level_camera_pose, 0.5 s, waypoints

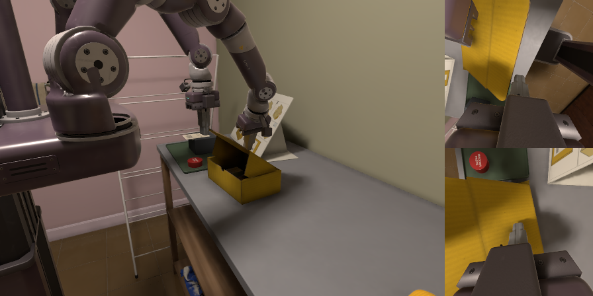R 78 279 827, -14 90 41, 89 -6 45, 0. L -63 216 798, 0 100 -1, -83 0 -56, 0. Base. Camera 1272, -1 33 95, 100 3 0
R519570457486590541589494545000 L484554449500600499417500444000 B500500500

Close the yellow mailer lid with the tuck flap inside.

R519570457486590541589494545003 L485553447499600500411499454000
